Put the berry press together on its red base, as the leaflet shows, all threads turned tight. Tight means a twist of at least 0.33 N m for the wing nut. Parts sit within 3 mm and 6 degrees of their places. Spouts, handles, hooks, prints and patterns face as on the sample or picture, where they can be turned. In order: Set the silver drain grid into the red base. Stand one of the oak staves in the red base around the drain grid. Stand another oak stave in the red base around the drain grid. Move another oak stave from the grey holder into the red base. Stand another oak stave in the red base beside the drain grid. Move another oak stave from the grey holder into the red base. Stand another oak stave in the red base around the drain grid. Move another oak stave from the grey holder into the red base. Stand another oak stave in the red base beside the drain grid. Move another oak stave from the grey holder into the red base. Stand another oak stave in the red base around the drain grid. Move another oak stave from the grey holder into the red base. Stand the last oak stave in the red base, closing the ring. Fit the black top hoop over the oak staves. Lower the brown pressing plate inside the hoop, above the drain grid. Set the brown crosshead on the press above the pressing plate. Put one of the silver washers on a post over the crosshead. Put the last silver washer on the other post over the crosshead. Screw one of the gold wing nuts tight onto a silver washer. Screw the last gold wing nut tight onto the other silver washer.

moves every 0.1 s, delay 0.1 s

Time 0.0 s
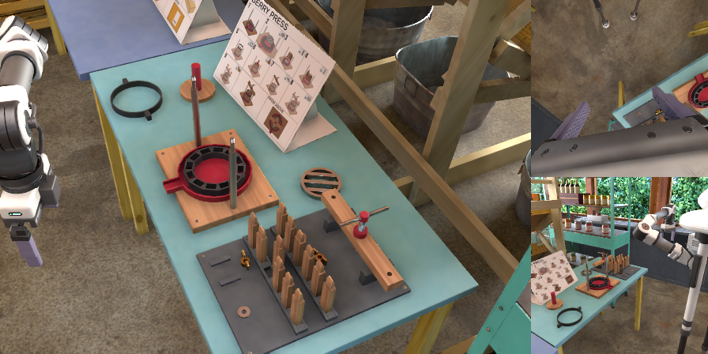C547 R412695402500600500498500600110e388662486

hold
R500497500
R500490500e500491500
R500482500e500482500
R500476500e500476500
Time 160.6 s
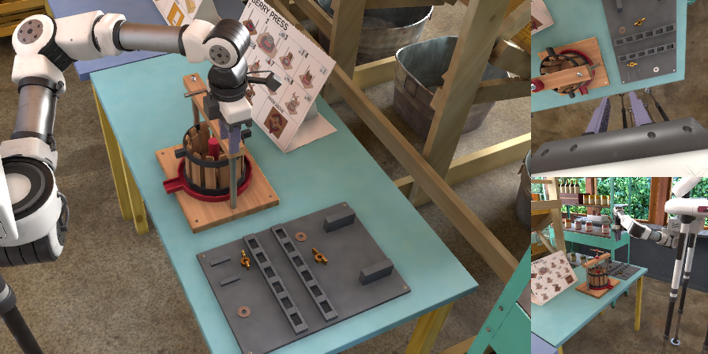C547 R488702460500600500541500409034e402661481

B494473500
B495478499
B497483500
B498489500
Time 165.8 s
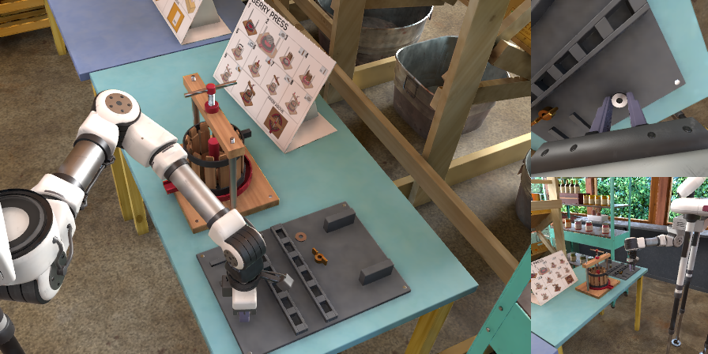C547 R494784418500600500503500400026e429693473

R500462501e492481501
R499452502
R498447506
R497447511
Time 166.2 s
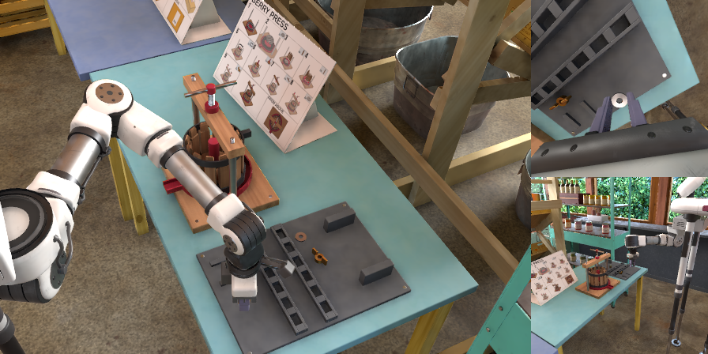C547 R494767419500600500503500400027e425683474

R494449519
R492452527
R490458535
R488464541e464488497
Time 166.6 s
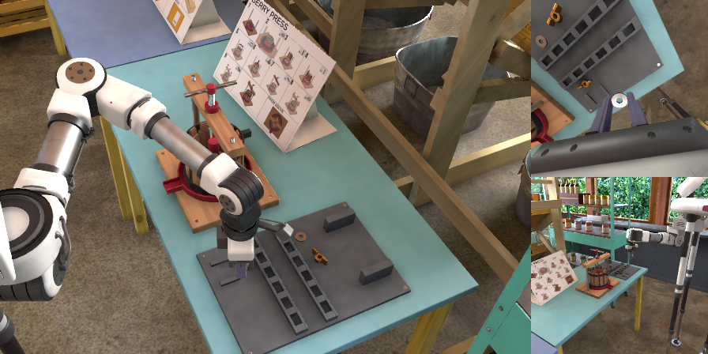C547 R492746427500600500503500400027e413672473

R487470545e463494497
R486473548
R486474548
R486474548
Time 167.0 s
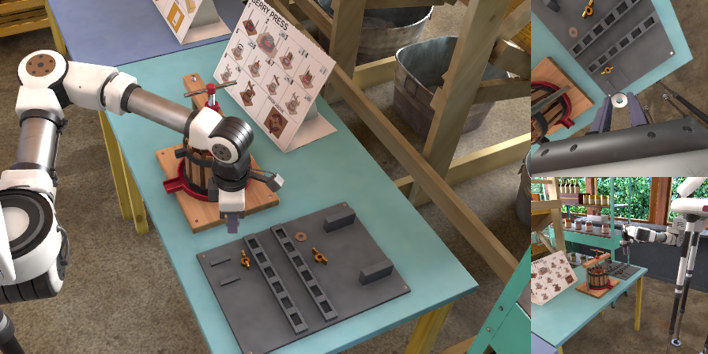C547 R487734446500600499503499400027e398670472

R487474548
R486475549
R486475548
R486474548
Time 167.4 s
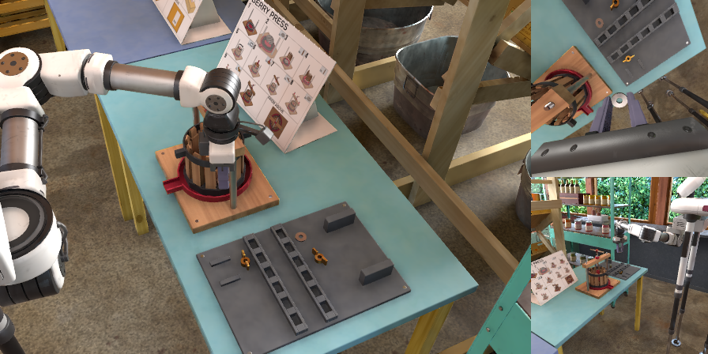C547 R482723466501600499503499400027e391668470

R487474548
R486474548
R486475548
R486475548
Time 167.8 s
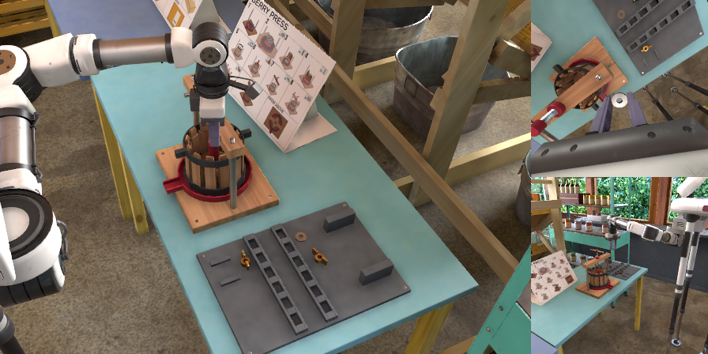C547 R477712486501600499502499400027e389665468

R486478550
R486482551
R485488552
R485494553
